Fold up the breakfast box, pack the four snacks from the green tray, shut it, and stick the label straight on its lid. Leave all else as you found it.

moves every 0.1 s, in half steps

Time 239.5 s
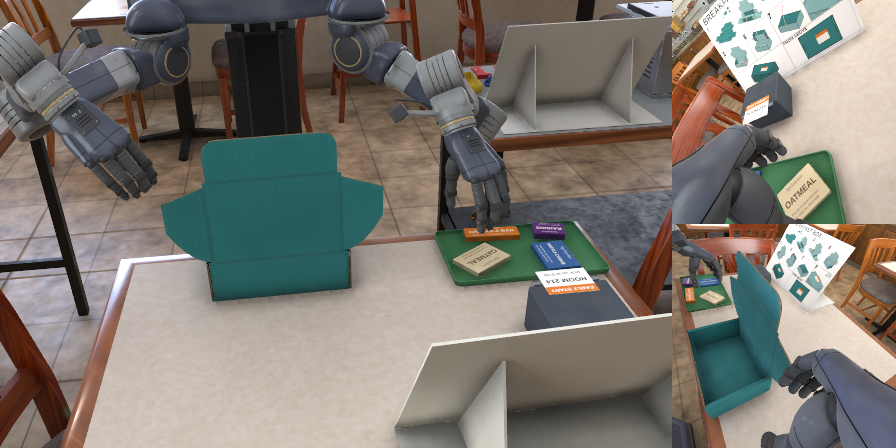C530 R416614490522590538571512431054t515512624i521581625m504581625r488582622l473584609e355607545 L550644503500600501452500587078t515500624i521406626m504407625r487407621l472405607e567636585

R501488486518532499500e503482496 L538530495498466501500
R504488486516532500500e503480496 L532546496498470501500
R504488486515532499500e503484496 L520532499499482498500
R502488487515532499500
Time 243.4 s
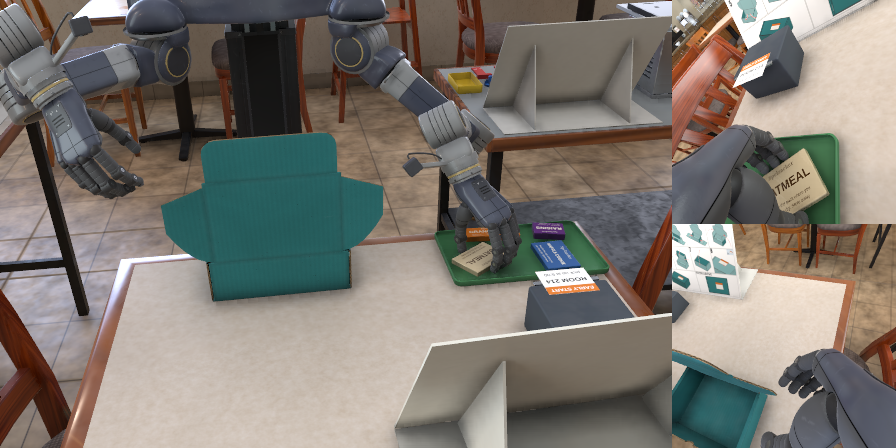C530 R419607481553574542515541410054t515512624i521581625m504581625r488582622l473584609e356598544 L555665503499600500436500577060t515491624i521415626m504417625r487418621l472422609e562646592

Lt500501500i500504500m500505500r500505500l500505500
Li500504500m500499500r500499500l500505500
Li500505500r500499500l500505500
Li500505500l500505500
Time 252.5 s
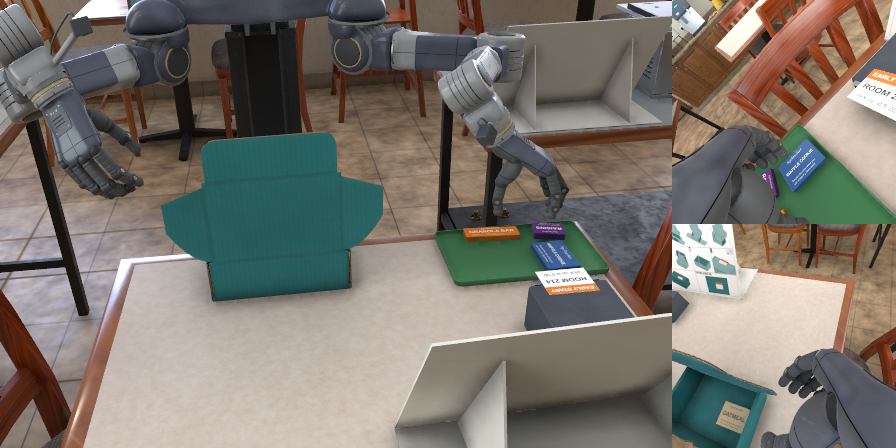C530 R419607481553574542515541410054t515512624i521581625m504581625r488582622l473584609e356597544 L576644504499600500400499508072t515497624i521410626m504410625r488409621l473411609e574600581

L581516495499466498500
L568544495499470498500
L546546498499478498500
L520524499
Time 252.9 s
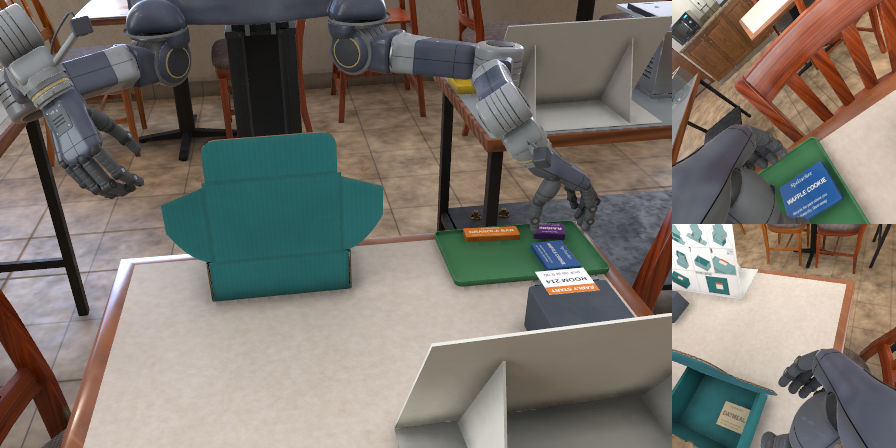C530 R419607481553574542515541410054t515512624i521581625m504581625r488582622l473584609e356597544 L589651503499600500401499488072t515497624i521410626m504410625r488409621l473411609e572604578

hold
hold
hold
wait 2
L496500502
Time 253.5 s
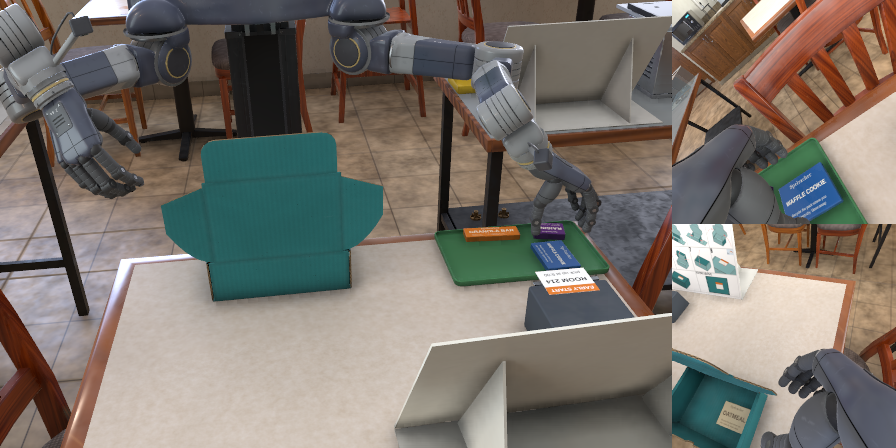C530 R419607481553574542515541410054t515512624i521581625m504581625r488582622l473584609e356597544 L589651502500600500401500488072t515497624i521410626m504410625r488409621l473411609e572605578

hold
hold
hold
L497534504
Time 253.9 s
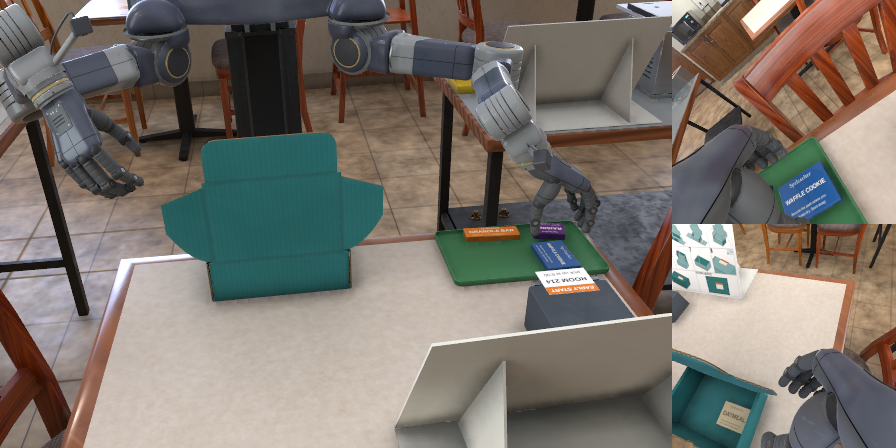C530 R419607481553574542515541410054t515512624i521581625m504581625r488582622l473584609e356597544 L588651502500600500401500488072t515497624i521410626m504410625r488409621l473411609e572605578

L495568503500498500500e495528496
L496568502
L498546501500500500500
L499524503
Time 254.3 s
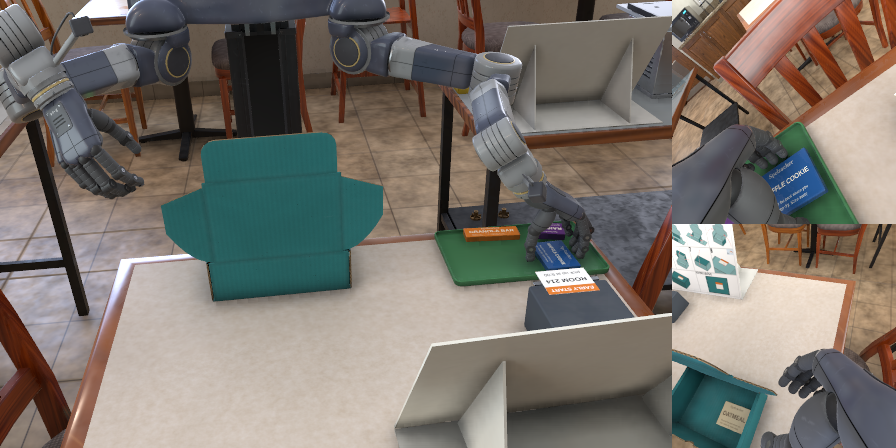C530 R419607481553574542515541410054t515512624i521581625m504581625r488582622l473584609e356597544 L588665503500600500401500488072t515497624i521410626m504410625r488409621l473411609e572610578

L499506503
hold
hold
Lt500496500i500502500m500504501r500505500l499502500
Lt500495500i500503499m500505500l499503500
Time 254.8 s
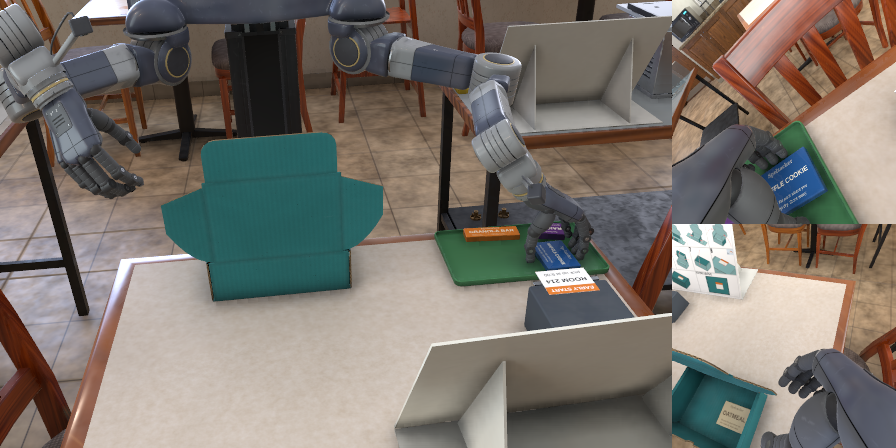C530 R419607481553574542515541410054t515512624i521581625m504581625r488582622l473584609e356597544 L588665503500600500401500488070t515496624i521411626m504411625r488412621l473414610e572611578

Lt500495500i500503500r500505500l499502500
Lt500495500i500504500m500505500r500505500l499499499
Lt500495500i500506500m500505500r500505500l499497498
Li500505500r500505500l499496498
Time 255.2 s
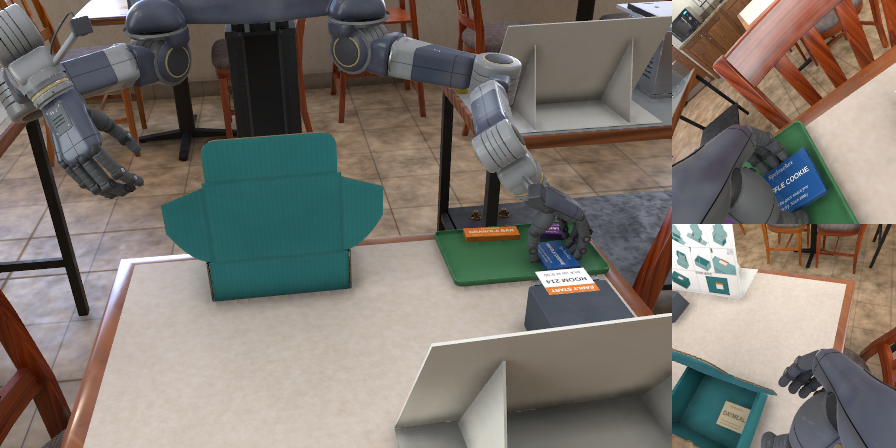C530 R419607481553574542515541410054t515512624i521581625m504581625r488582622l473584609e356597544 L588665503500600500401500488058t515490624i521417625m504417625r488418621l473418611e572611578

Lt500496500i500505500m500505500r500505500l499492498
Lt499500500i500505500m500505500r500505500
Lm500505500r500499500
Li500505500m500499500r500499500l500497499
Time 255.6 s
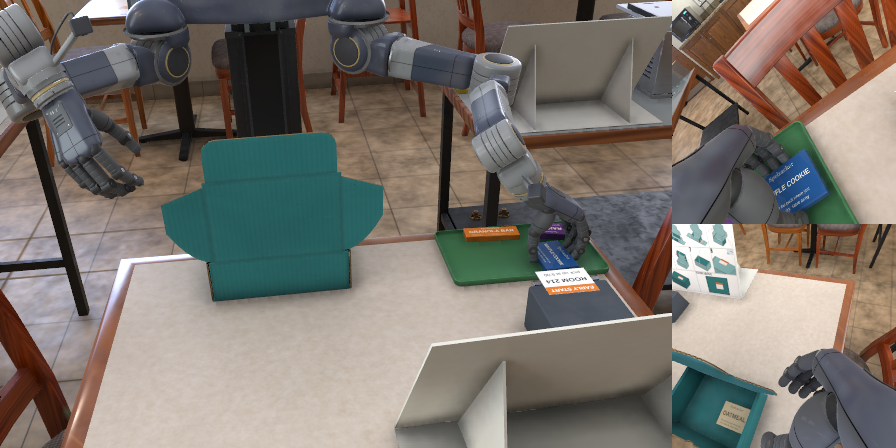C530 R419607481553574542515541410054t515512624i521581625m504581625r488582622l473584609e356597544 L588665503500600500401500488056t515491624i521420625m504421625r488420622l472410609e572611578

Lt500499500i501500500m501500500r499500500
Lt501492500i500503500m500502500r500501500
Lt501485499i500506499m500505499
Lt501481498i500509499m500506499r500502500
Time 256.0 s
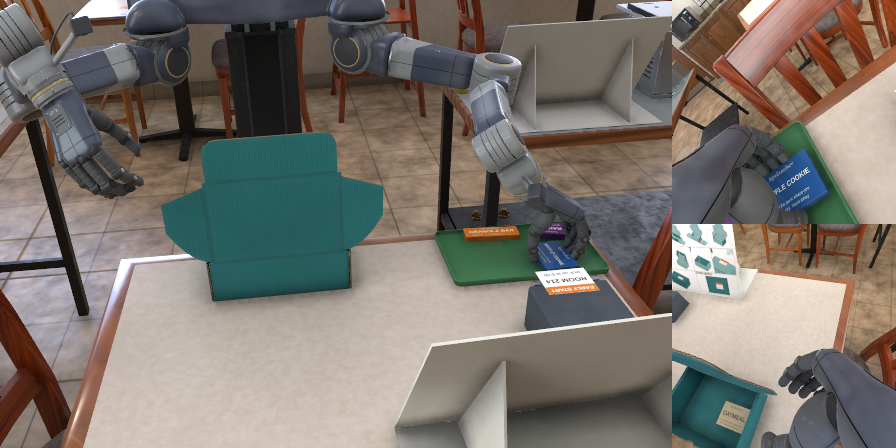C530 R419607481553574542515541410054t515512624i521581625m504581625r488582622l473584609e356597544 L588665503500600500401500488054t515489625i521420625m504420625r487420622l472410609e572611578

hold
Lt501482498i500511499m500507499r500503500
hold
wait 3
L498494501
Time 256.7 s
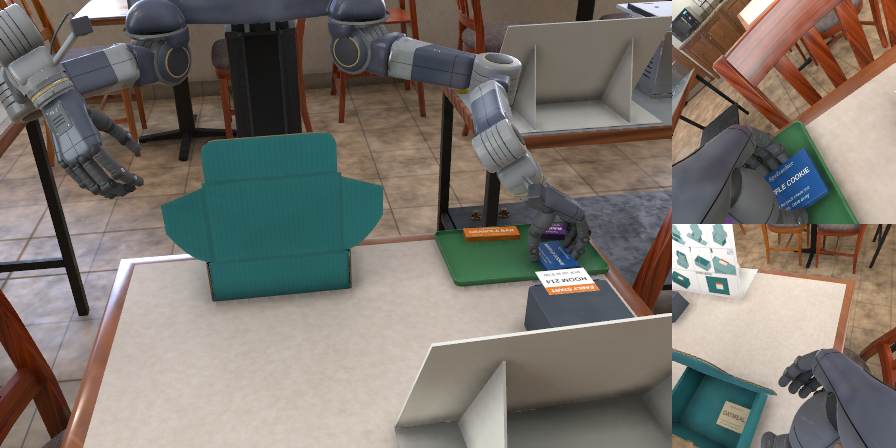C530 R419607481553574542515541410054t515512624i521581625m504581625r488582622l473584609e356597544 L588665503500600500401500488053t516489625i521420625m504421625r487421622l472410609e572611578

L498464501
L496430502
L482410505500508500500e504454500
L465412507500518500500
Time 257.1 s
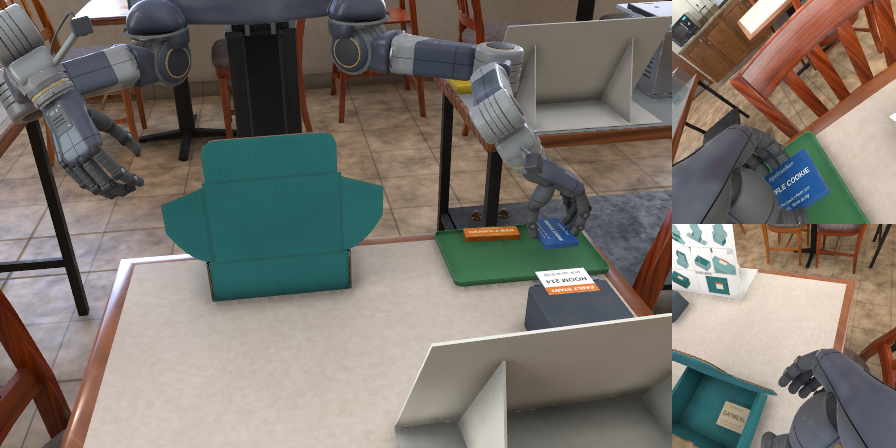C530 R419607481553574542515541410054t515512624i521581625m504581625r488582622l473584609e356597544 L585651503500600500400500492053t516489625i521421625m504421625r487421622l472410609e572605578

L446440509500528500500
L432470509500536500500
L428488509500538500500e508494514
L428492509500538500500e506494511
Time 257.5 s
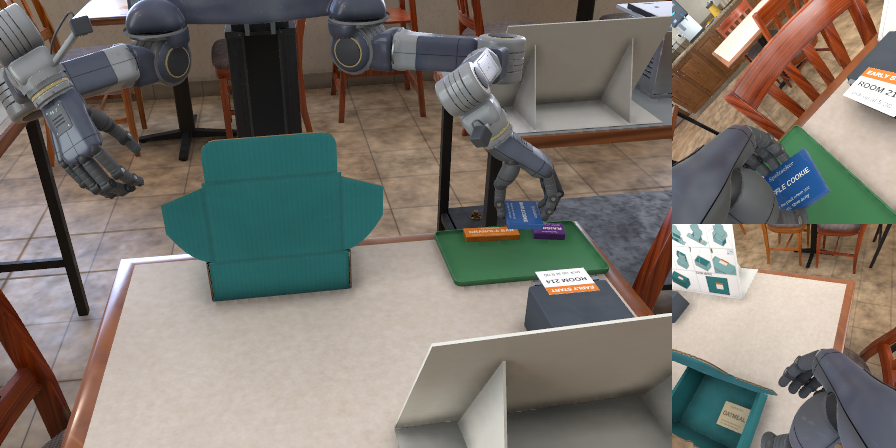C530 R419606481553574542515541410054t515512624i521581625m504581625r488582622l473584609e356597544 L571644505500600500402500519053t516489625i521421625m504421625r487421622l472410609e574601582

L425494509501538502500e504498507
L425494509501538502500t499482498r500503500
L425492509500538500500
L426492510500538500500
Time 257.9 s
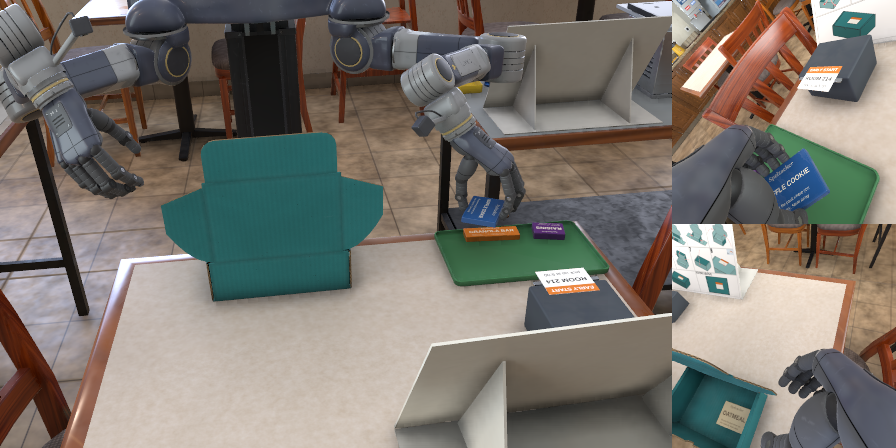C530 R419607481553574542515541410054t515512624i521581625m504581625r488582622l473584609e356597544 L554643506500600500411500546053t515489625i521421625m504421625r487421622l472410609e575601583

L426494510498538501500e498500496
L426494510499538503500e500498496
L426494510501538502500e495496491
L425492509500538500500e495500487
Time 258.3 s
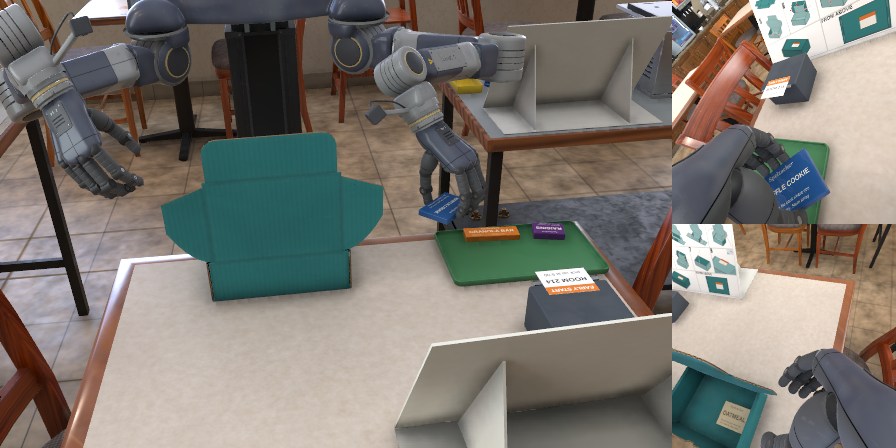C530 R419607481553574542515541410054t515512624i521581625m504581625r488582622l473584609e356597544 L538642508500600500428500570053t515489625i521421625m504421625r487421622l472410609e575601582

L425492509500538500500e491498484
L426494510500538500500e491498482
L425494509500538500500e489500479
L421492506499538503500e488504477
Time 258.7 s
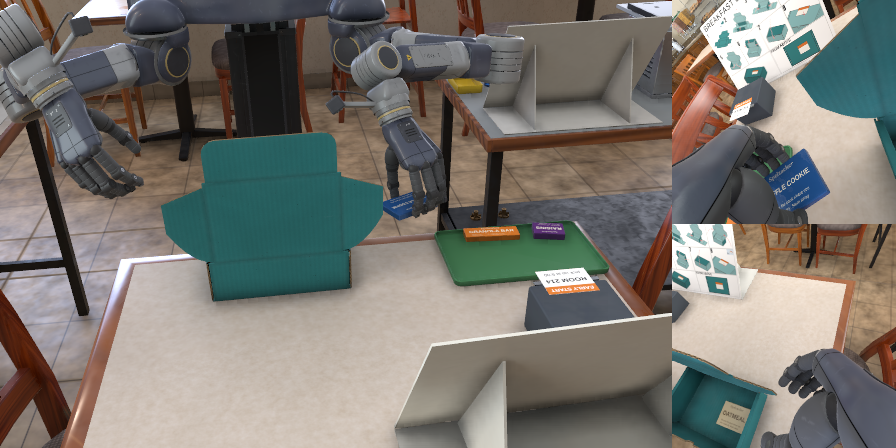C530 R419607481553574542515541410054t515512624i521581625m504581625r488582622l473584609e356597544 L521641510500600500451500587053t515489625i521421625m504421625r487421622l472410609e573600579

L410494501499538503500e477498462
L399496498500536500500
L393496492500530500500
L391498484500524500500e446494429
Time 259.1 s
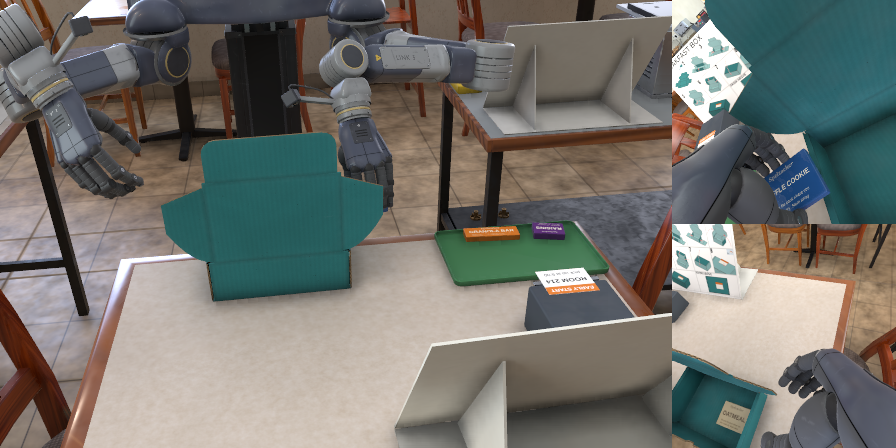C530 R419607481553574542515541410054t515512624i521581625m504581625r488582622l473584609e356597544 L499640508500600500475500597053t515489625i521421625m504421625r487421622l472410609e566600568

L392500481500522500500e434492429
L397506483498520501500e435500438
L423534487498514501500e451518456
Re504502498 L451566493500508500500e468534474
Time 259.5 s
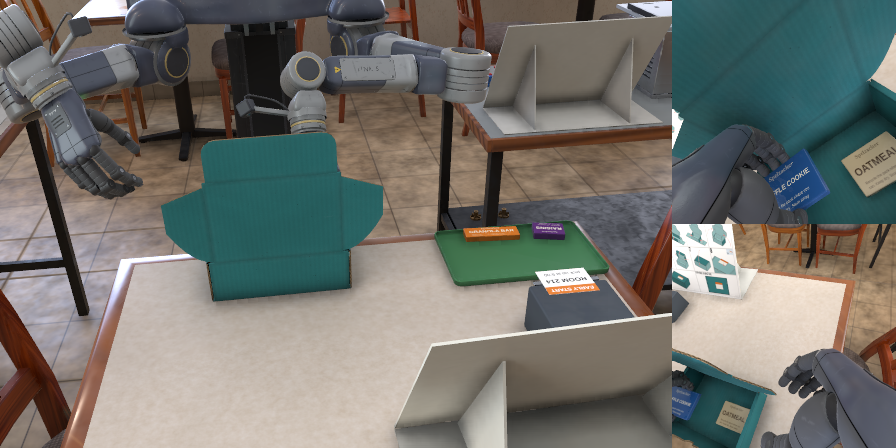C530 R418607481553574542515541410054t515512624i521581625m504581625r488582622l473584609e356597544 L479645505500600500487500599053t515489625i521421625m504421625r487421622l472410609e553600555

L478586496501504502500e489546492
L496590500e499550503
L502572504498500501500e503538505
L502550504e502526504
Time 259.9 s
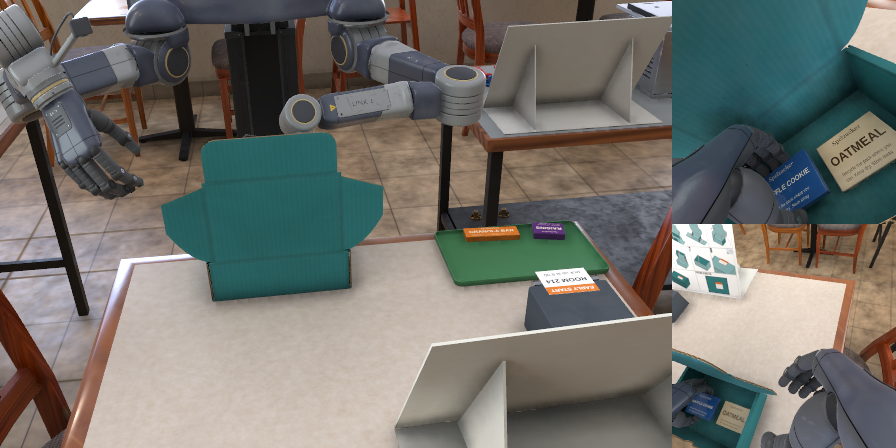C530 R419607481553574542515541410054t515512624i521581625m504581625r488582622l473584609e356597544 L478663504500600500488500599053t515489625i521421625m504421625r487421622l472410609e551609554

L501522502
L501506502
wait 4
L503498501
hold
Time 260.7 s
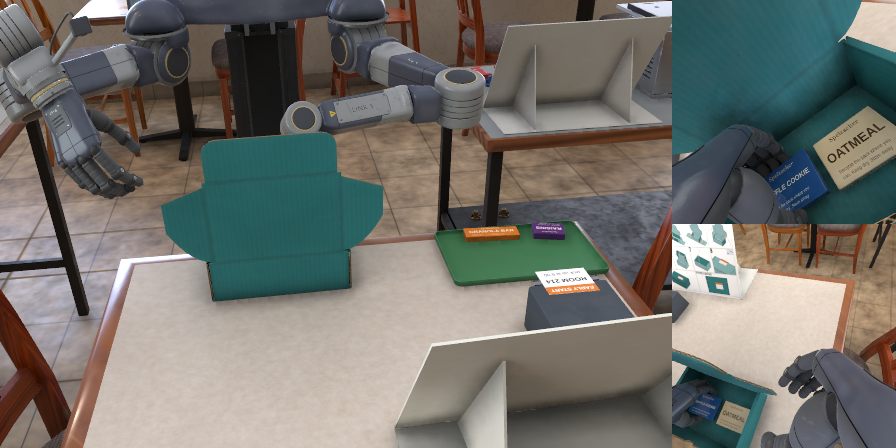C530 R419607481553574542515541410054t515512624i521581625m504581625r488582622l473584609e356597544 L478665504500600500488500599053t515489625i521421625m504421625r487421622l472410609e551611554

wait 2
Lt500491499i500505499m500503499r500502500
Lt500499500i500501500m500501500r500501500
Lt500501500i500498500m500498500r500498500l500499499
Lt500502500i500497500m500497500r500497500l500497499
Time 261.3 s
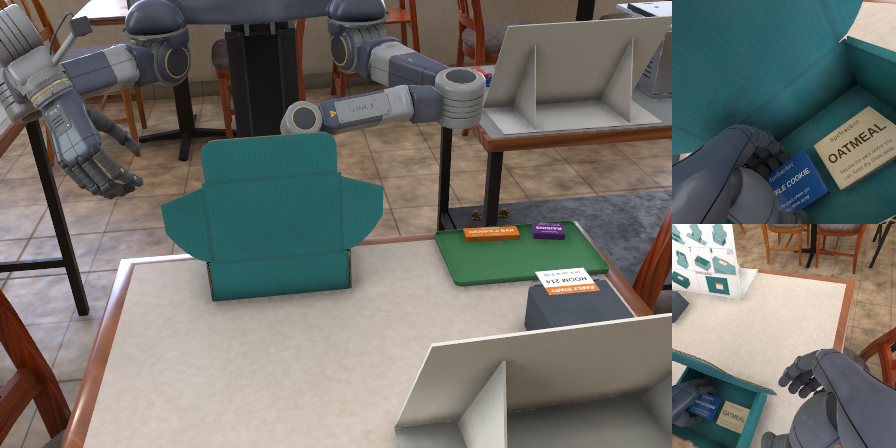C530 R419607481553574542515541410054t515512624i521581625m504581625r488582622l473584609e356597544 L478665504500600500488500599056t515491625i521420625m504420625r487421622l473410609e551611554

Lt500503500i500496500m500496500r500495500l500496498
Lt500505500i500494500m500494500r500492500l499494498
Lt500503500l500497499
Lt500501500m500496500l500499500
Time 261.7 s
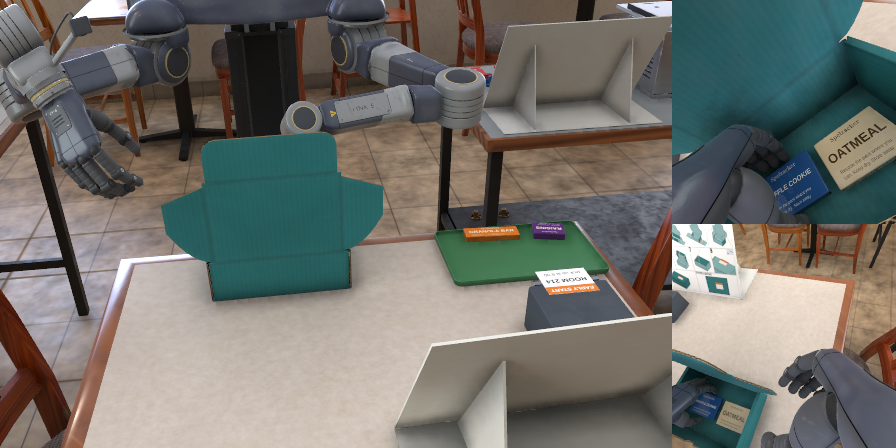C530 R419607481553574542515541410054t515512624i521581625m504581625r488582622l473584609e356597544 L478665504500600500488500599066t515495625i521414625m504414625r487413622l472406608e551611554

Ll500503501
Lt500499500l500504501
L502482504l500503501
L502450504
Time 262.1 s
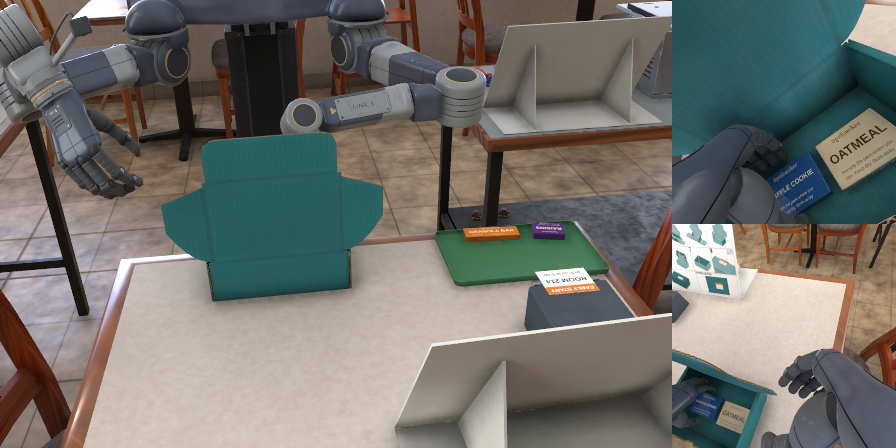C530 R419607481553574542515541410054t515512624i521581625m504581625r488582622l473584609e356597544 L478663504500600500488500599066t515494624i521413625m504413625r487412622l473410609e551610554

L501420502e500458496
L502402504e497448495
L522408507e516458509
Re502500499 L557434513500502500500e545474537
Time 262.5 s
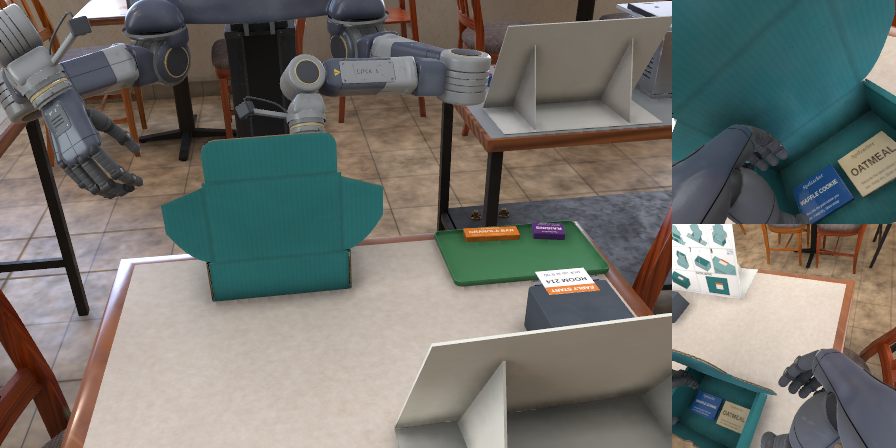C530 R418607481553574542515541410054t515512624i521581625m504581625r488582622l473584609e356597544 L480645505500600500488500599066t515494625i521413625m504413625r487412622l473410609e552601555

L586464517e566492560
L602486520500502500500e573504577
L605496523500504500500e572514588
L605500523e564518593
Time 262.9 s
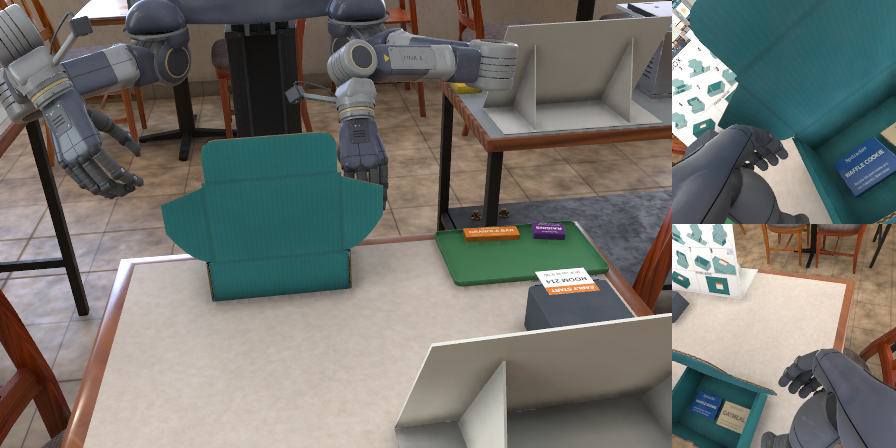C530 R419607481553574542515541410054t515512624i521581625m504581625r488582622l473584609e356597544 L503640509500600500491500600066t515494625i521413625m504413625r487412622l473411609e568601571

L604502524500502500500e554522596
L604504524500502500500e548524601
L605506525500502500500e535524599
L605506525500502500500e524524596
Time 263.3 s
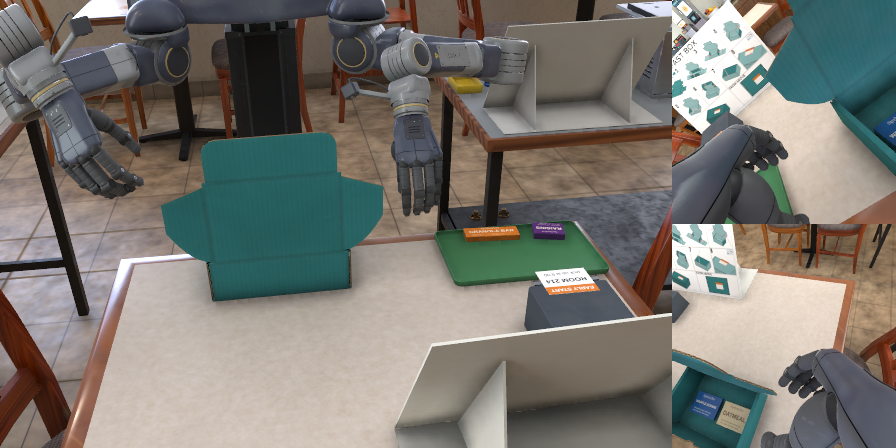C530 R419607481553574542515541410054t515512624i521581625m504581625r488582622l473584609e356597544 L526641514500600500492500600066t515494625i521413625m504413625r487412622l473411609e579606593

L603508526500504500500e516524593
L603508526e510522586
L604508528500502500500e502520576
L606506527500502500500
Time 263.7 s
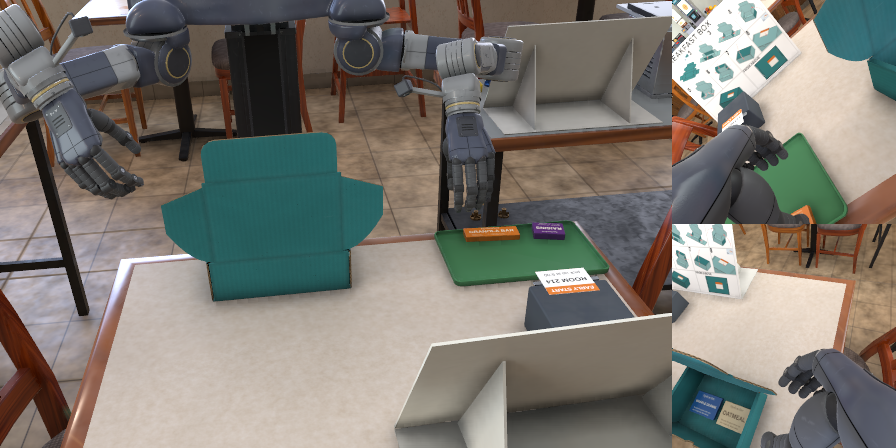C530 R419607481553574542515541410054t515512624i521581625m504581625r488582622l473584609e356598544 L549643519499600500494500600066t515494625i521413625m504413625r487412622l473411609e581611613

L595520524500504500500
L575548521
L549548515
L522524507e497508511
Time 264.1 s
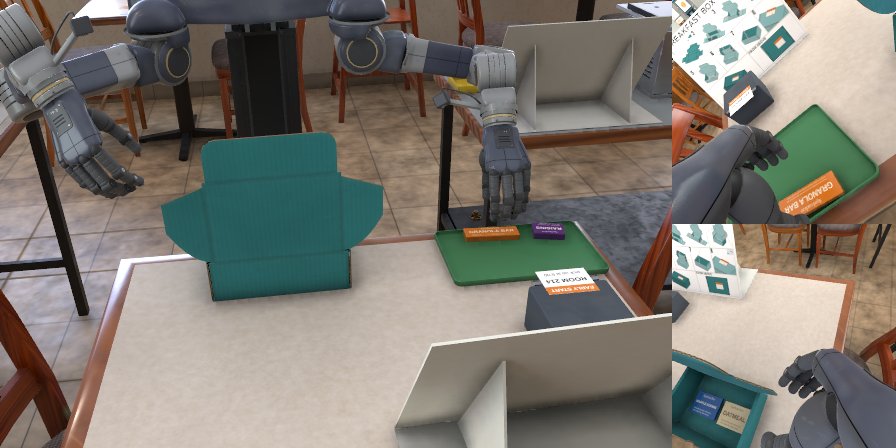C530 R419607481553574542515541410054t515512624i521581625m504581625r488582622l473584609e356597544 L564651523499600500496500600066t515494625i521413625m504413625r487412622l473411609e579619623

hold
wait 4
L498498501
hold
hold
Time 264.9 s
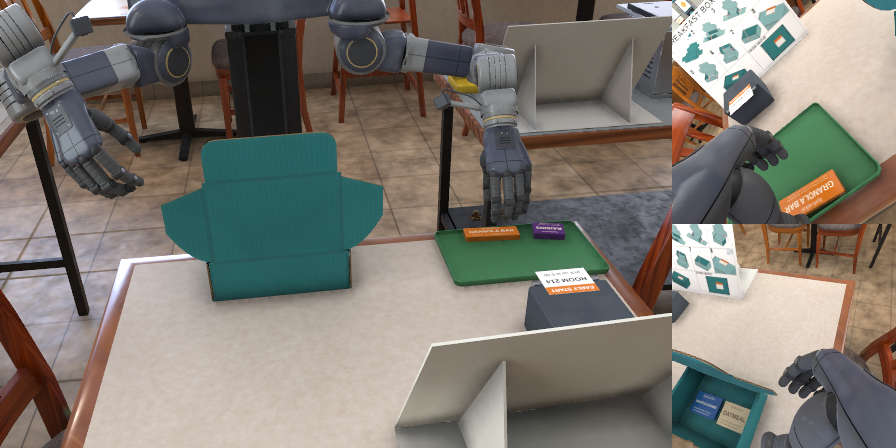C530 R419607481553574542515541410054t515512624i521581625m504581625r488582622l473584609e356597544 L564651523499600500496500600066t515494625i521413625m504413625r487412622l473411609e579618624

hold
L499530503t500495500i500505500m500505500r500504500l500505500
L500558504
L498558505500498500500i500505500m500505500r500504500l500505500
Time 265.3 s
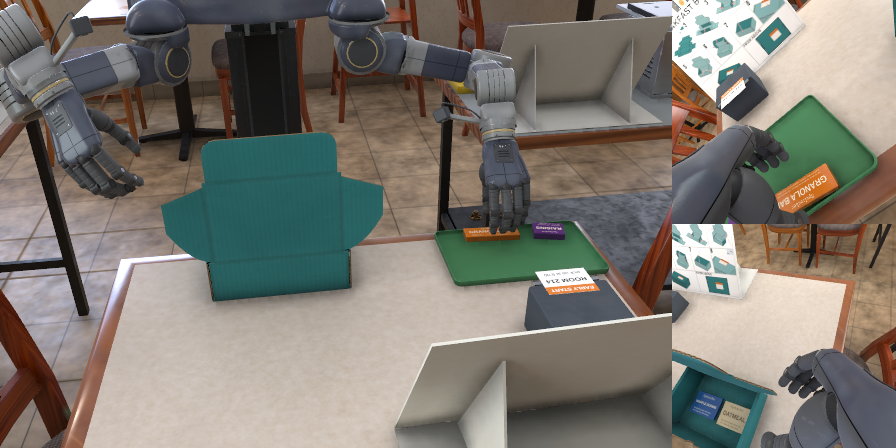C530 R419607481553574542515541410054t515512624i521581625m504581625r488582622l473584609e356597544 L564659523499600500496500600058t515490625i521417625m504417625r487415622l473415609e578622625

L499540503t500496500i500505500m500505500r500505500l500504500
L499520494t500496500r500505500
L500506484t499500500i500501500m500501500
L499500478t500493500i500504500m500502500e506490477
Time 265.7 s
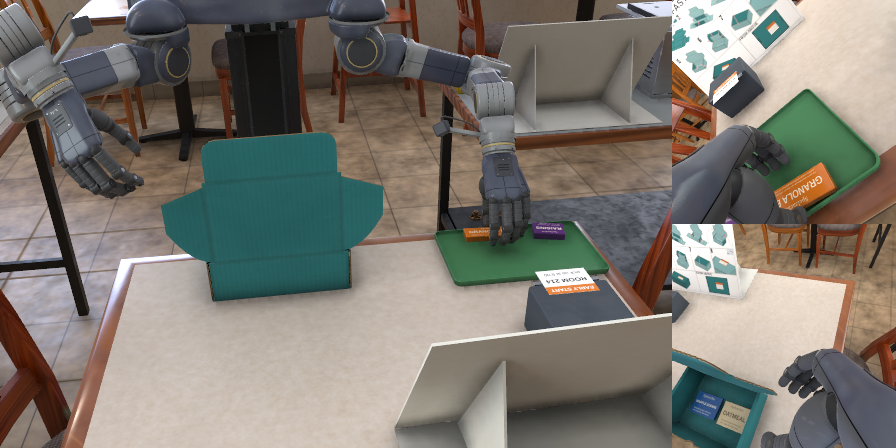C530 R419607481553574542515541410054t515512624i521581625m504581625r488582622l473584609e356597544 L564663521499600500495500600052t515487625i521421625m504420625r487420622l473419609e577625624

L500500479t500498500i500501500m500501500
L501506488t500493500i500504500m500502500
L499512498t500501500i500499500m501500500
Lm500499500
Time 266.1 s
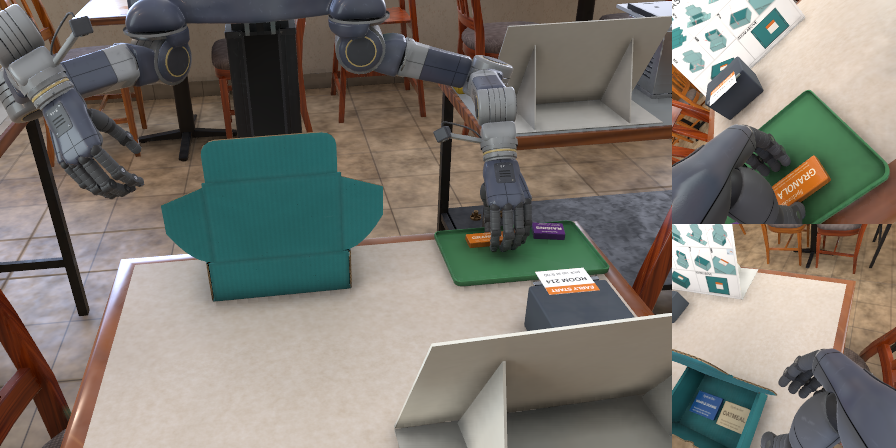C530 R419607481553574542515541410054t515512624i521581625m504581625r488582622l473584609e356597544 L564665518499600500495500600045t515483625i521423625m504422625r487420622l473419609e578625621

Li500498500m500499500
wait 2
Lt500495500i500505500m500505500r500505500l500505500
hold
Lt500495500i500505500m500505500r500506500
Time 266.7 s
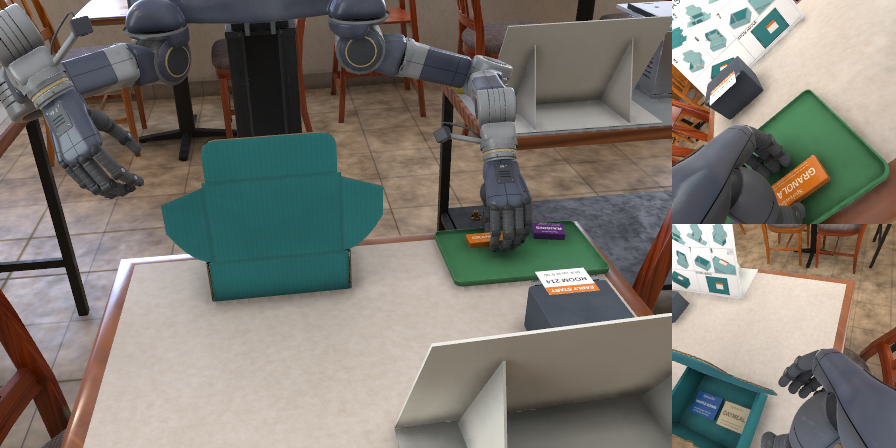C530 R419607481553574542515541410054t515512624i521581625m504581625r488582622l473584609e356597544 L564665518499600500495500600044t515483625i521424625m504423625r487423622l473421609e577625621

Lt500495500i500505500m500505500r500506500l500504500
Lt500496500i500505500m500505500r500506500l500505500
Lt500495500i500505500m500505500r500506500
Lt500495500i500505500m500505500r500506500l500505500
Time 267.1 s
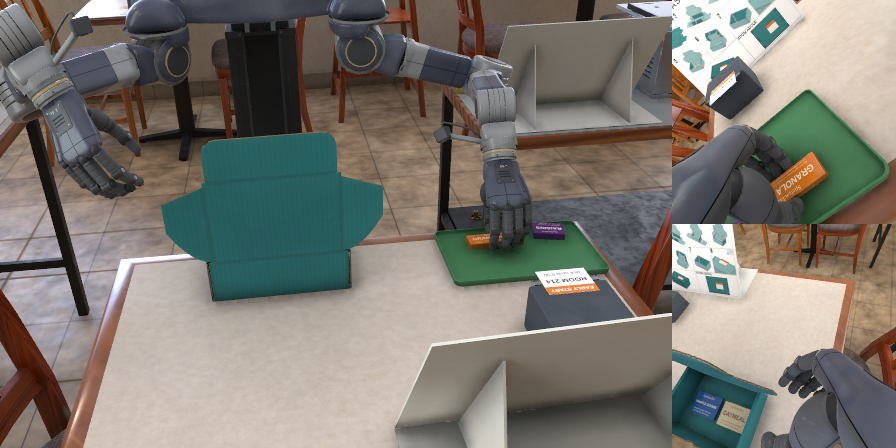C530 R419607481553574542515541410054t515512624i521581625m504581625r488582622l473584609e356597544 L564665518499600500495500600032t515477625i521431625m504430625r487431622l473428609e577625621

Lt500498500i500505500m500505500r500506500l500505500
Lt500500499i500501500m500505500r500506500l500505500
Lt500495499i500502500m500501500r500502499l500506500
Lt500486497i500505498m500500499r500502499
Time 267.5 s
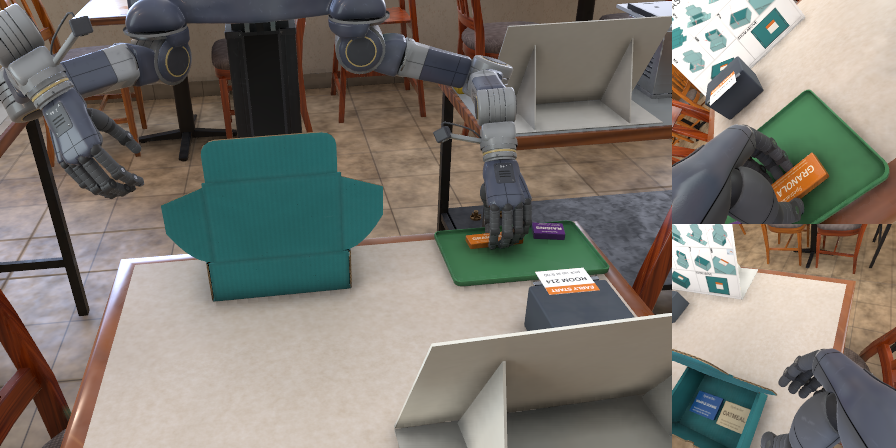C530 R419607481553574542515541410054t515512624i521581625m504581625r488582622l473584609e356597544 L564665518499600500495500600030t516478625i521433626m504434626r487436622l472434609e577625621

Lt501480496i500508498m500501499r500502499
Lt501479494i499510497m500504498
Lt500481495
Li499511497r501503499
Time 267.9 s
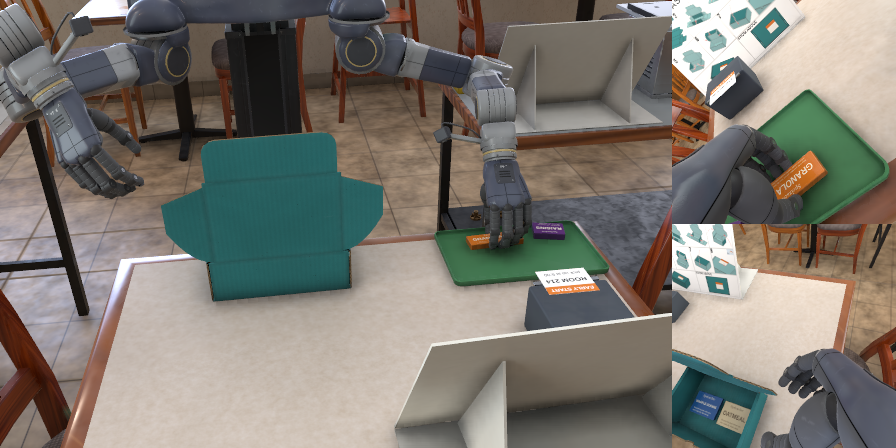C530 R419607481553574542515541410054t515512624i521581625m504581625r488582622l473584609e356597544 L564665518499600500495500600027t516474624i521432626m504433625r487435622l472436609e577625621

hold
hold
hold
L501480502
L501446502
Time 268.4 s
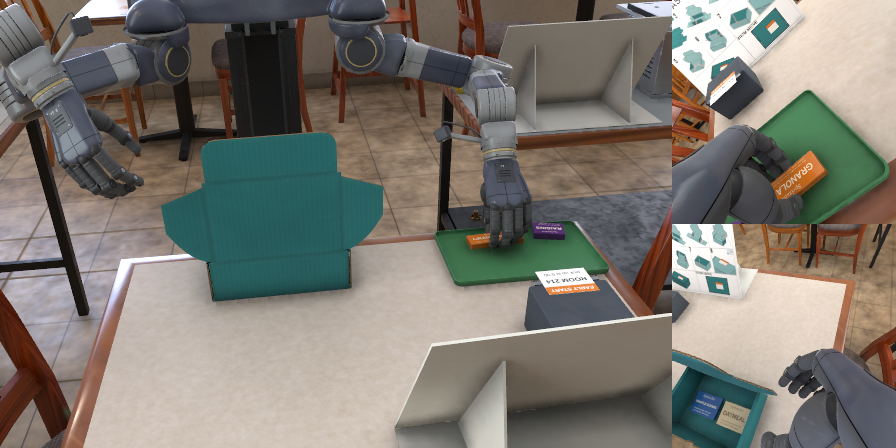C530 R419607481553574542515541410054t515512624i521581625m504581625r488582622l473584609e356597544 L564665518499600500495500600027t516474624i520432626m504433625r487435622l472436609e578624621

L488418499
L469408496e516446475
L442422493e513444461
L415452489500498500500
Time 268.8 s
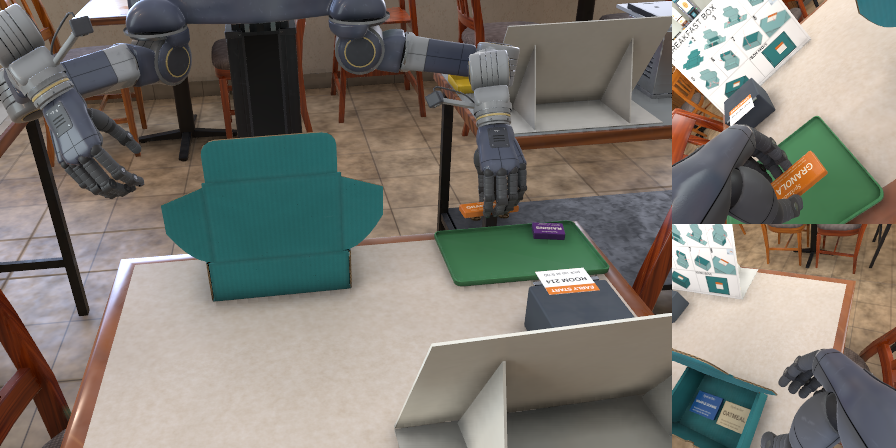C530 R419607481553574542515541410054t515512624i521581625m504581625r488582622l473584609e356597544 L558646517500600500495500600027t516474624i520432626m504433625r487435622l472436609e581614616

L397474485500496500500
L392484485500496500500e500476428
L392486485500496500500e491472416
L392488485500496500500t499482495i500511497e487474412
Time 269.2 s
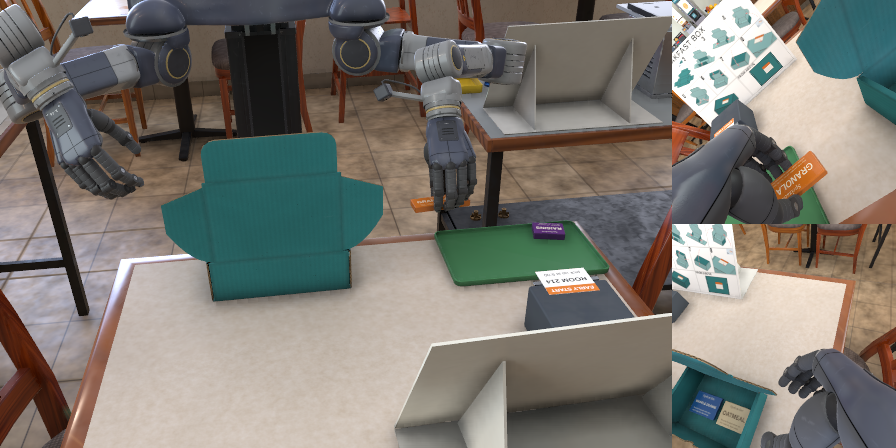C530 R419607481553574542515541410054t515512624i521581625m504581625r488582622l473584609e356597544 L535642514500600500492500600027t516474624i520432626m504433625r487435622l472436609e580609601

L389488485e478476405
L389490485500498500500e467476397
L389490485500498500500e458472397
L391494484500498500500
